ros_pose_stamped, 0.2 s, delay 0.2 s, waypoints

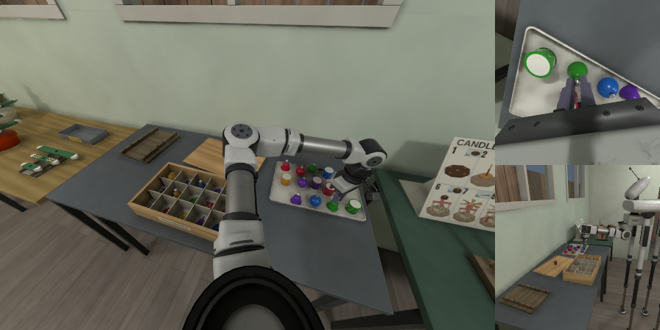R 633 -304 59, 0 1 -100, -51 86 1, 12. Base. Camera 252 6 583, 71 5 -70, 8 -100 0
pose: {position: {x: 0.6327, y: -0.3044, z: 0.0586}, orientation: {x: -0.265, y: 0.964, z: 0.004, w: 0.002}}
gripper: {position: 0.0116}
base: {forward: 0.0000, left: 0.0000, turn_left: 0.000}

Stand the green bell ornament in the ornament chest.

pose: {position: {x: 0.6322, y: -0.3008, z: 0.1205}, orientation: {x: -0.265, y: 0.964, z: 0.004, w: 0.002}}
gripper: {position: 0.0089}
base: {forward: 0.0000, left: -0.0001, turn_left: 0.000}
